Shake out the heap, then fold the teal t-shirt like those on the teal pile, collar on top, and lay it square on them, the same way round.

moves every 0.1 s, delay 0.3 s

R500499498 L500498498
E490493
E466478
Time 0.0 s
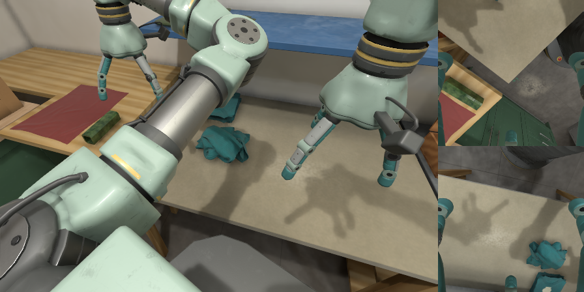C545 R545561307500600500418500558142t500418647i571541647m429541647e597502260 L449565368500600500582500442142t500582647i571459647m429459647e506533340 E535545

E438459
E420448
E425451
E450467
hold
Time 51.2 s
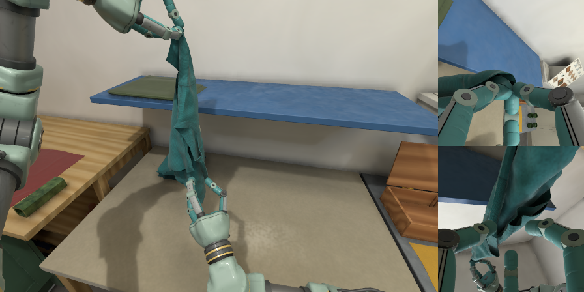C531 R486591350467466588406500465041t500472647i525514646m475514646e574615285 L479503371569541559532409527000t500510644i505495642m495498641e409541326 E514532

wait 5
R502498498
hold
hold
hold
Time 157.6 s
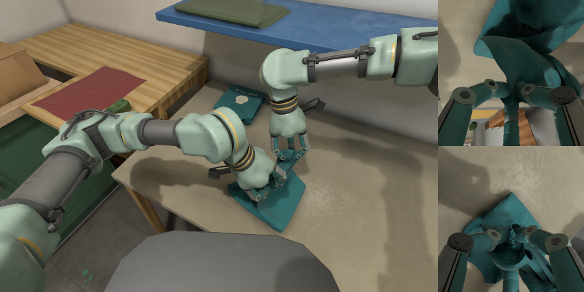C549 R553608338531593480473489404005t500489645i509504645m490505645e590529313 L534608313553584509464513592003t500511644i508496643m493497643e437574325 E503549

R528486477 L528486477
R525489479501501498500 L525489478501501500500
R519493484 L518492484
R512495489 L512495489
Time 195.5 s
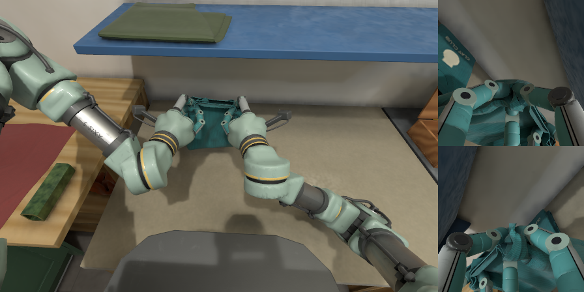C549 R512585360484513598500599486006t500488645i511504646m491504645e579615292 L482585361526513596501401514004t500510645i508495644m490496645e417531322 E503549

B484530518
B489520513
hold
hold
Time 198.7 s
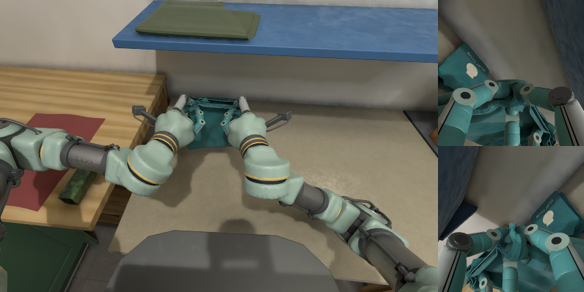C549 R512586360484513598500599486006t500488645i510504645m491504645e579615292 L482585361526513596501401514004t500510645i508495644m490496645e398571312 E503549

Re521467523
Re520463524
Re517461523
Re515460522
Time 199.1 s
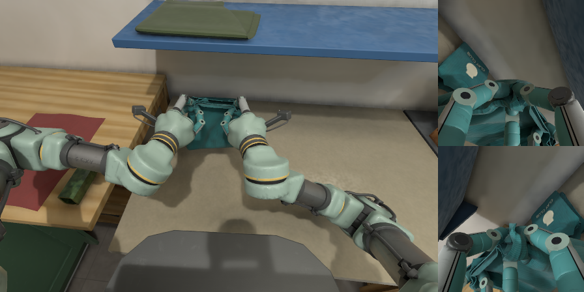C549 R512585360484513598500599487006t500488645i510504645m491504645e584609296 L482585361526513596501401514004t500510645i508495644m490496645e398571312 E503549

Re512459521
Re509466517
hold
hold
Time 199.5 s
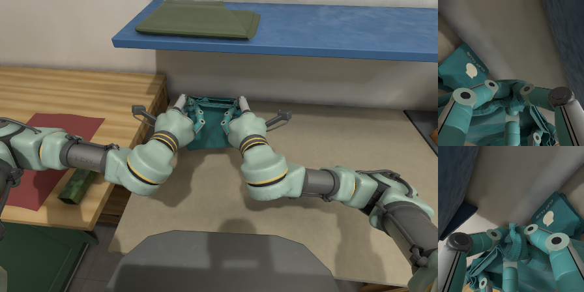C549 R512585360484513598500599487006t500488645i510504645m491504645e589596304 L482585361526513596501401514004t500510645i508495644m490496645e397570312 E503549

hold
hold
hold
R500499500 L500499500
R500499501 L500499501
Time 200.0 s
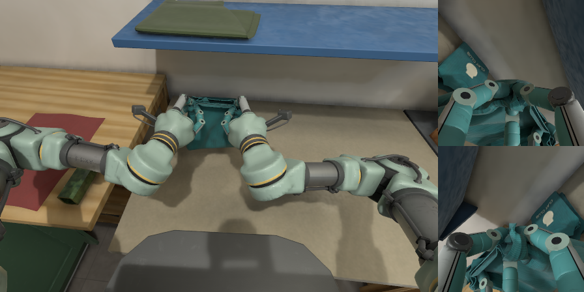C549 R512585360484513598500599486006t500488645i510504645m491504645e590591306 L482585361526513596501401514004t500510645i508495644m490496645e397570312 E503549

R500498503 L500499503
R500498505 L500498506501500500500
R501498508501501500500 L500498509
R501499511 L500498511501501500500
R500499514502501500500 L500498514502501500500
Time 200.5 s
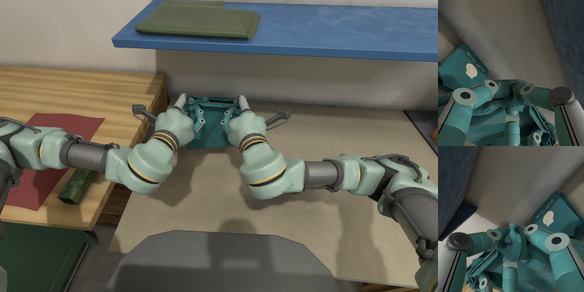C549 R512585361484513598500599486006t500488645i510504645m491504645e590590307 L482585363526513596501401513004t500510645i508495644m490496645e397570312 E503549

R500498516 L500499516
R500498518502501500500 L500499519502501500500
R500498520502501500500 L500499521502501500500
R500499522502501500500 L500498522502501500500
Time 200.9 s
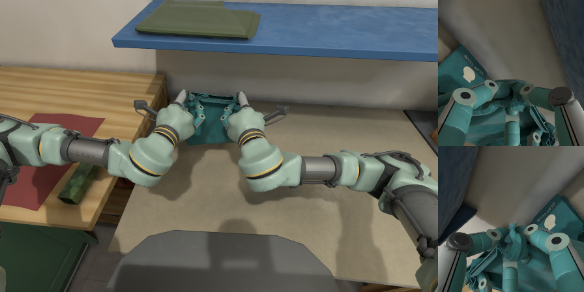C549 R512585366485512598500599488006t500488645i510504645m491504645e590588308 L482585368527511596501401512004t500510645i508495644m490496645e397568312 E503549

R501499522502501500500 L501498522502501500500
R501499522502501500500 L501498522502501500500
R501498522502501500500e498488506 L501498523502501500500
R501498522503501500500 L501499523502501500500
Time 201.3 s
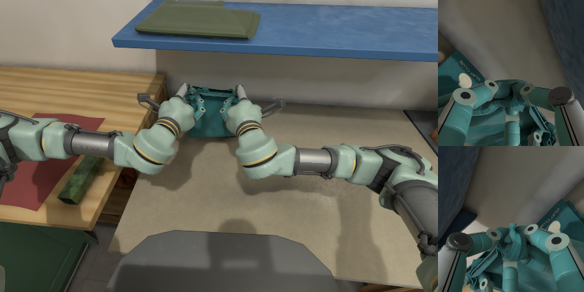C549 R512585375487509599500600491006t500488645i510504645m491504645e589585309 L482585377528509596501400509004t500510645i508495644m490496645e397566313 E503549

R501498522 L501499523502501500500
R502499521502501500500 L501499522502501500500e506494505
R502498522 L501498522502501500500e507495505
R502499522501501500500 L501498523e508493506
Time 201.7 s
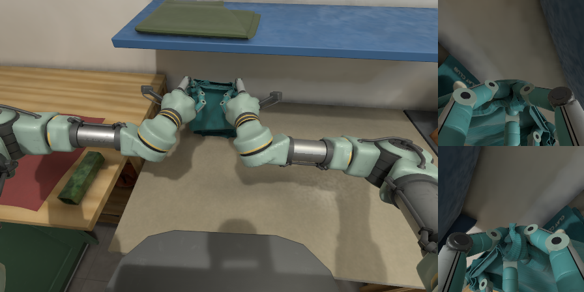C549 R512585382488507599500600493006t500488645i510504645m491504645e588582311 L482585385529507595501400507004t500510645i508495644m490496645e398564314 E503549

R502498522 L502499523501501500500
R502499521 L502499523
R502499522 L502498522
R502498522 L501497522
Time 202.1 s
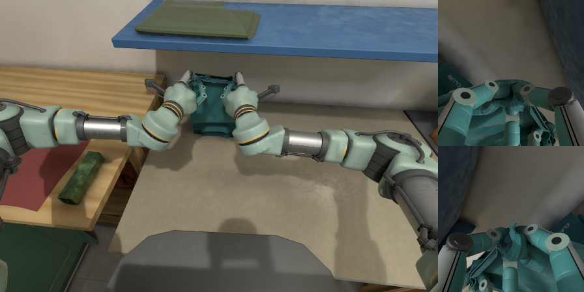C549 R513585392489505599500600494006t500488645i510504645m491504645e587579312 L482585394530505595501400505004t500510645i508495644m490496645e401562316 E503549

R502498522 L501498522
R502498521500501500500 L502498522
R502499521 L502499523
R502499522 L502498523500501500500
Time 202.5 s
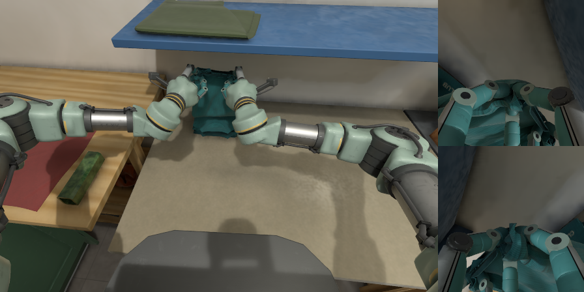C549 R513585399489505599500600495006t500488645i510504645m491504645e585577314 L483585402530505595501400505004t500510645i508495644m490496645e404561317 E503549

R502498522 L502498523
R502498522 L501498522
R502498521 L502499522
R503499521e488491506 L502498522
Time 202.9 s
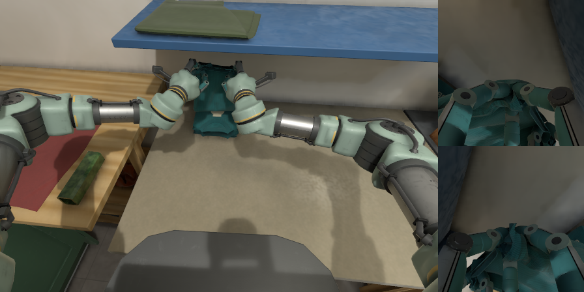C549 R514585408490505599500600494006t500488645i510504645m491504645e582575316 L483585411531505595501400505004t500510645i508495644m490496645e407561319 E503549

R502499521 L502498522
R503499522500501500500 L502498522e518498507
R503499522 L502499522500501500500e519499507
R502498522 L503498522
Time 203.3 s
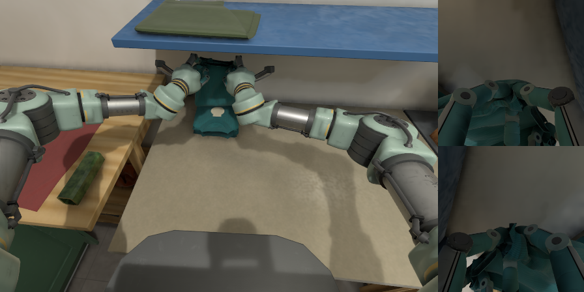C549 R514585417490505599500600494006t500488645i510504645m491504645e578572317 L484585420531505595501400505004t500510645i508495644m490496645e412560321 E503549

R503498521 L502499522
R502499519 L503499520
R503499517 L502499518
R502498515 L502498516
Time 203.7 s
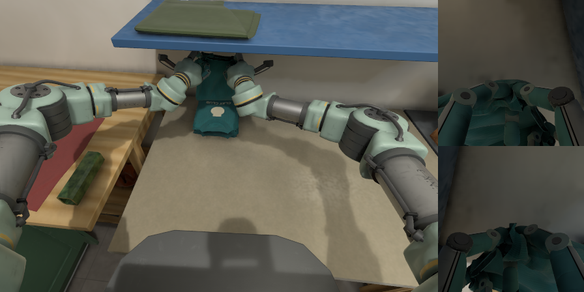C549 R515585424491505599500600494006t500488645i510504645m491504645e573570319 L485585427532505595501400505004t500510645i508495644m490496645e418560324 E503549

R503498513 L502498513
R502498510 L502498510
R502498507 L501498507
R501498504 L500498505
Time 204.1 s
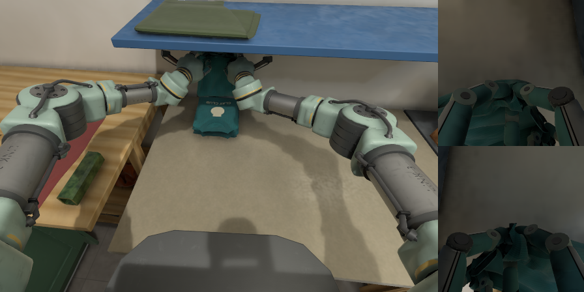C549 R516586431491506599500600494006t500488645i510504645m491504645e568569320 L485586434532505595501400505004t500510645i508495644m490496645e424561325 E503549

R501498502500501500500 L501498502
hold
hold
R501498498
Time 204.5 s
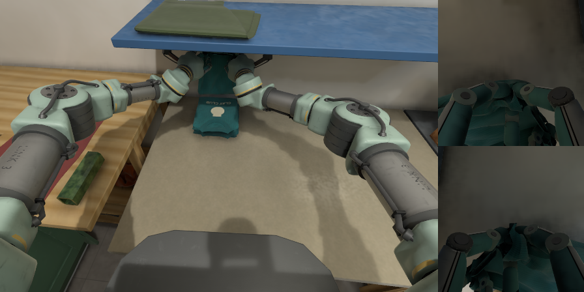C549 R516586433491506599500600494006t500488645i510504645m491504645e566568320 L486586437532505595501400505004t500510645i508495644m490496645e427562326 E503549

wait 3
L500497498
R501497497
L500496497
hold
R501498498 L501497497
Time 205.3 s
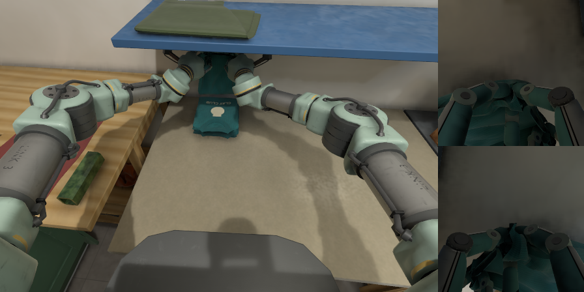C549 R516586433491506599500600494006t500488645i510504645m491504645e565568320 L486586437532505595501400505004t500510645i508495644m490496645e427562326 E503549

hold
L501498498
hold
hold
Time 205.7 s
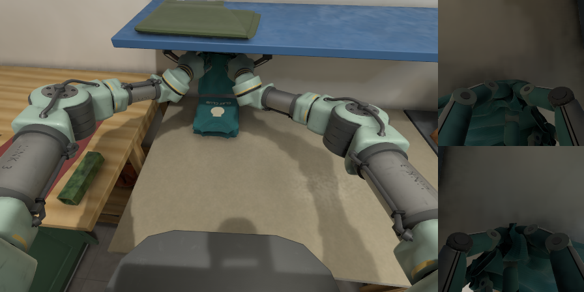C549 R516585433491506599500600494006t500488645i510504645m491504645e566568320 L486585437532505595501400505004t500510645i508495644m490496645e427562326 E503549

hold
hold
hold
hold
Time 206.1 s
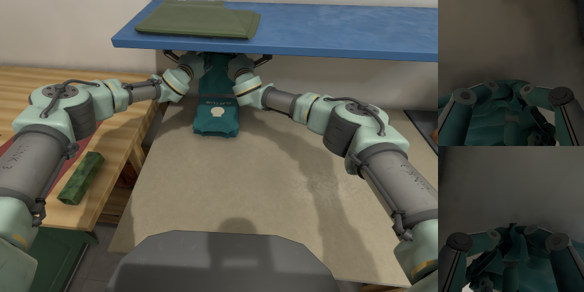C549 R516585433491506599500600494006t500488645i510504645m491504645e566568320 L486585437532505595501400505004t500510645i508495644m490496645e427562326 E503549

R501499498
R501500498 L500499498
R501502498 L500501498
R500503498 L500503499
R500505499 L501505499
R500506499 L500507499
R501508499501500500500 L500509498
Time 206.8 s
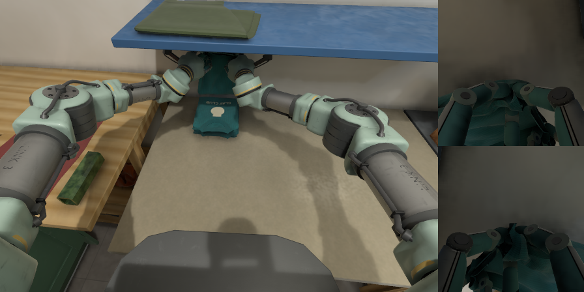C549 R516587433491506599500600494006t500488645i510504645m491504645e565569320 L486586437532505595501400505004t500510645i508495644m490496645e427562326 E503549

R501509498 L500509498
R501509498 L500509498
R501508498 L501508497
R500507497500499501500 L501506496
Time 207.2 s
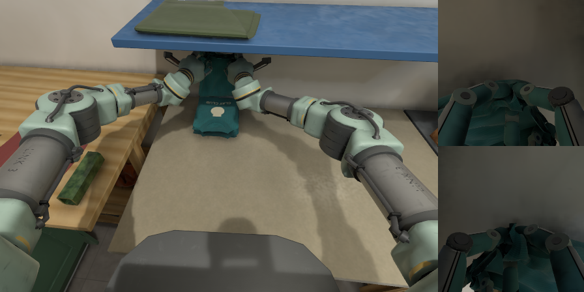C549 R516590434491505599500600495006t500488645i510504645m491504645e564571320 L486590437532505595501400505004t500510645i508495644m490496645e428565325 E503549

R500506495 L501505494
R500505492499499501500 L500505492499500500500
R501504489499500500500 L499504489
R500504486499500500500 L499503486499500500500
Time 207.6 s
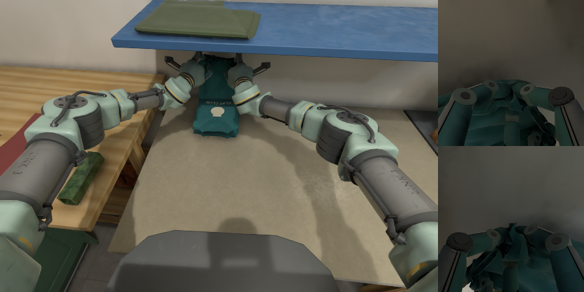C549 R516594433490505599499600495006t500488645i510504645m491504645e564573319 L486593437532505595501400505004t500510645i508495644m490496645e429568325 E503549

R500504484499500500500 L499503484
R499503484 L499503483499500500500
R500503484499499500500 L499503483499499500500
R500504484 L499503482
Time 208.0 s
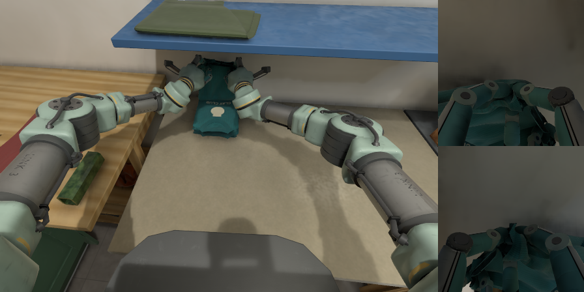C549 R516596429490507599499600493006t500488645i510504645m491504645e567575319 L486596432532507594501400507004t500510645i508495644m490496645e425568324 E503549

R500504483499499500500 L499504482499499500500
R500505484499500500500 L499505484e494500498
R499505486e504502498 L500504486499500500500
R500506487499500500500 L500505486499500500500
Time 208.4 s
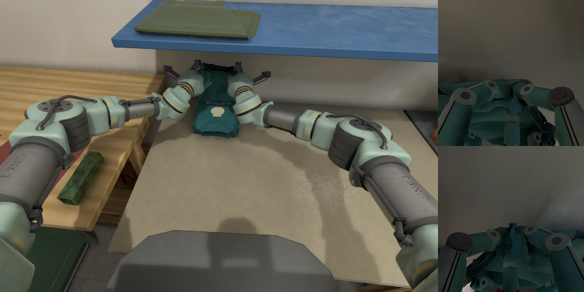C549 R516597424489508599499600492006t500488645i510504645m491504645e571577317 L485597427531508595501400508004t500510645i508495644m490496645e421569323 E503549

R500506487499499500500 L499506486
R499507487498499500500 L499507486498499501500
R499507487 L499507487
R500508487498500501500 L500507487
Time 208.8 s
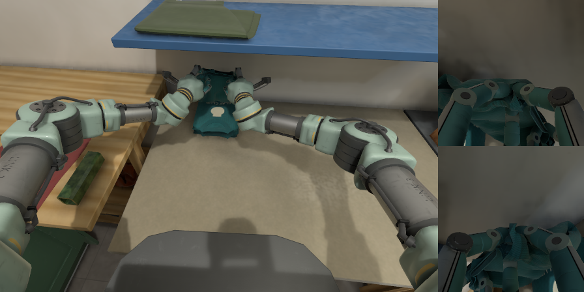C549 R515600420489509599499600491006t500488645i510504645m491504645e574578317 L485600423531509595501400509004t500510645i508495644m490496645e418569322 E503549

R500508487 L499508487499500500500
R500508488 L500508487499500500500
R499508488499499500500 L499508487498500500500
R500508489 L500508488
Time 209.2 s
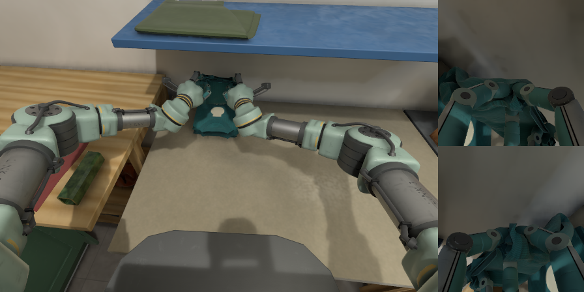C549 R515604416488511599498599489006t500488645i510504645m491504645e576580315 L484603419530511595501401511004t500510645i508495644m490496645e416570321 E503549

R500507489 L499506489499499500500
R500505491499500500500 L500505491
R500503493 L499503493
R500502495 L500502495
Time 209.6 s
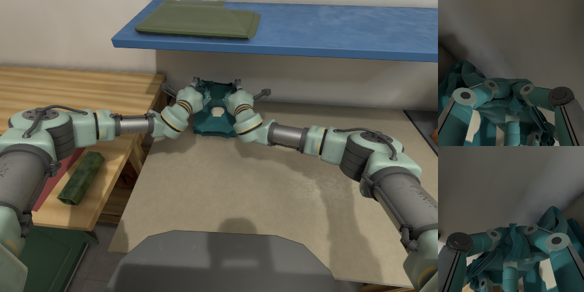C549 R514607412487512598499599488006t500488645i510504645m491504645e578582314 L484607414529513595501401513004t500510645i508495644m490496645e414572320 E503549

L500501496
hold
hold
hold
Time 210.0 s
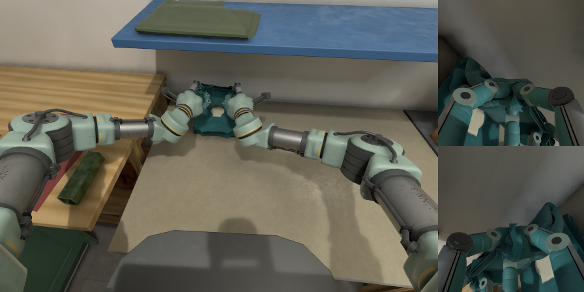C549 R514608410487513598499599487006t500488645i510504645m491504645e578583314 L484608413529513595501401513004t500510645i508495644m490496645e413573319 E503549

L500498499499500500500
hold
R501499498
R501500497 L500499497
R500501495499500500500 L500501496
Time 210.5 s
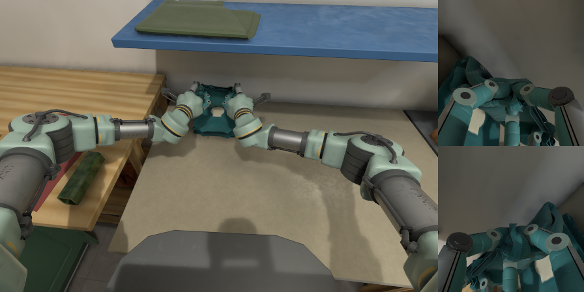C549 R514608410487513598499599487006t500488645i510504645m491504645e578583314 L484608413529514595501401514004t500510645i508495644m490496645e413573319 E503549

R500503494498500500500 L500503494499500500500
R500504492498500500500 L500505492498500500500
R500507491498500500500 L500506490497500500500
R499508489497500500500 L499508489
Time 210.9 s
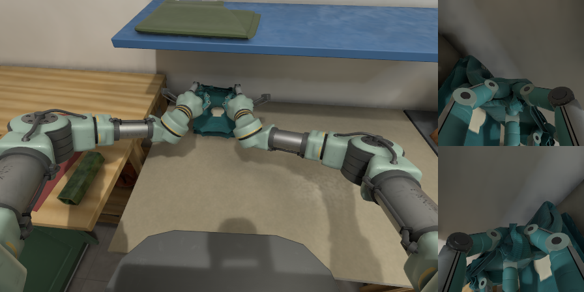C549 R514610409487515598499599485006t500488645i510504645m491504645e579584313 L484609412529514595501401515004t500510645i508495644m490496645e413573319 E503549

R499508489497500500500 L499508489497500501500
R499508490497500500500 L499509490497500501500
R500509490497499501500 L500508490497499501500
R500510490497499501500 L499509490497499500500
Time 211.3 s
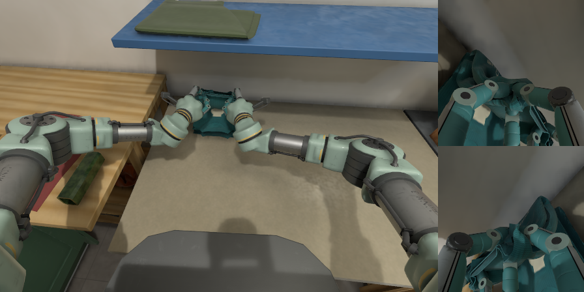C549 R514613406487518598499598482006t500488645i510504645m491504645e580585312 L484613408529518594502402518004t500510645i508495644m490496645e412574318 E503549

R500510490497500500500 L500509490497500500500
R500509491497500500500 L499510491497500500500
R500509491 L500510491
R500509492498500500500 L499510491498500500500
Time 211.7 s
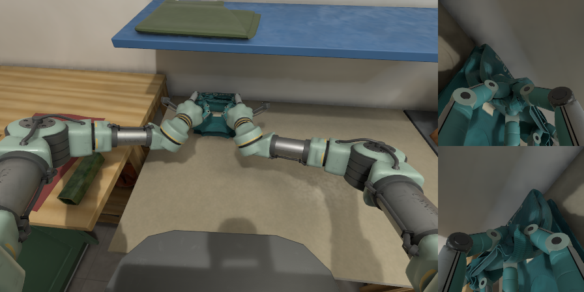C549 R514617403486521597498598479006t500488645i510504645m491504645e581587311 L483616406528521594502402522004t500510645i508495644m490496645e411575318 E503549

R500511491498500500500 L500509492498500500500
R500510492498500500500 L500510492497500500500
R500511492498500500500 L500511492
R500509493498500500500 L500510492498500501500
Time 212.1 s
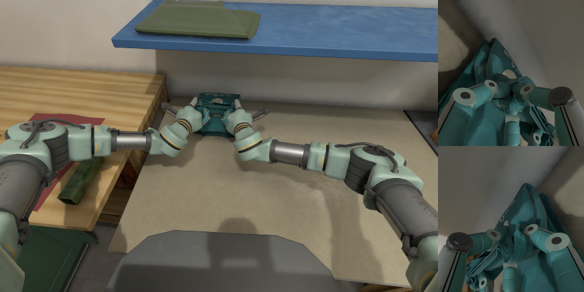C549 R513620401487524596498597476006t500488645i510504645m491504645e581589310 L483620403528524593502403524004t500510644i508495644m490496645e410577317 E503549

R500508494498500500500 L500509494498500501500
R500506495498500501500 L500506495
R501505496 L501504496499500500500
L500502497
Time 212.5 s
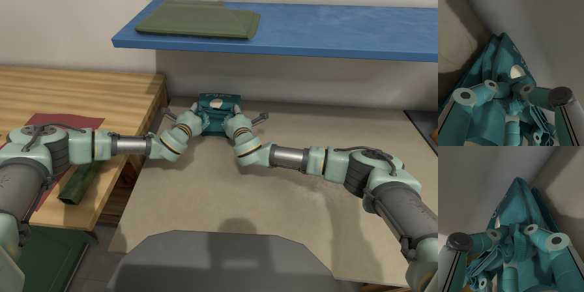C549 R513625398486526596498596474006t500488645i510504645m491504645e581591309 L483624401528527592502404527004t500510644i508495644m490496645e410578316 E503549

hold
hold
hold
hold
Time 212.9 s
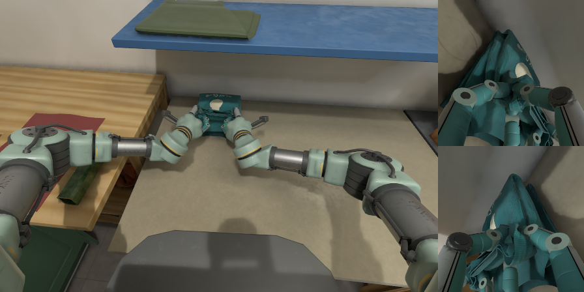C549 R513626398486527595498596472006t500488645i510504645m491504645e581591309 L483626400528527592502404528004t500510644i508495644m490496645e410579316 E503549

hold
hold
L500499500
hold
R500499499
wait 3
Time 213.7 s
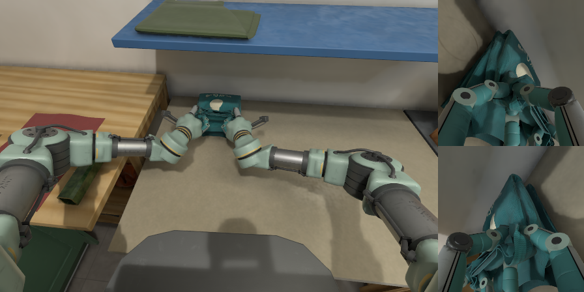C549 R513626398486527595498596472006t500488645i510504645m491504645e581591309 L483626401528527592502404528004t500510644i508495644m490496645e410579316 E503549

Ri492497496m507497497 L501499498t500488493m519509488
R500499498t500501499i496499497m503499498 L501499497t500493496i491506494m512505493
R500500497t500495501i502503500m497503501 L501500496t500503500i502499500m501499499
R500501496t500492502i506505501m493505502 L500500495t500509502i509495503m494494502e502500501
R500501495t500492502i506506501m492505502 L500501495t500509502i509495503m493494502e502500501
R500501496500500499500i505504501m493504501 L500501495t500508502i509495503m493494502e502500501
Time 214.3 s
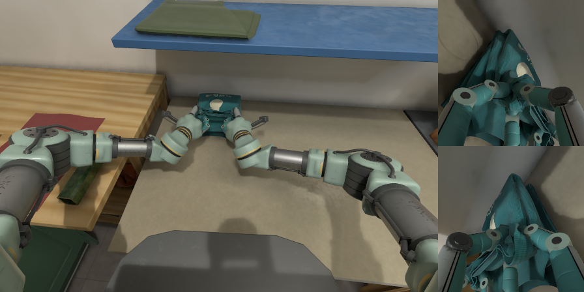C549 R513627398486527595498596472011t500486645i512506645m489506645e581592309 L483627400528528592502404528008t500513645i510494644m489495645e410580316 E503549

R500501496t500499500m497502500 Lt500503501i504498501m496498501
Rt500497500i503502500m497502500 L500500496t500503500i503498500m496498500
R500500497 Lm498499500
R500499497i502501500 L500499496
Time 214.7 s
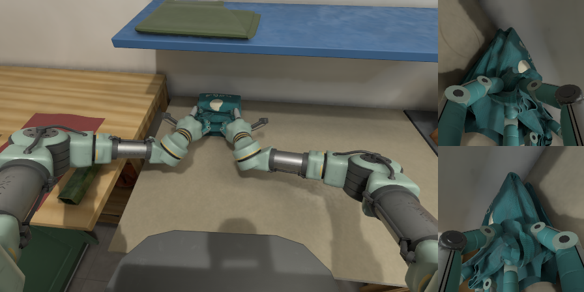C549 R513628397486527595498596472025t500480647i517510647m482510646e581592309 L483628399528527592502404528026t500521647i518490647m482490647e410580316 E503549

R500499495 L500499496
R500498494e499498501 L500499494
R500499492 L500499492
R500498491 L499498491
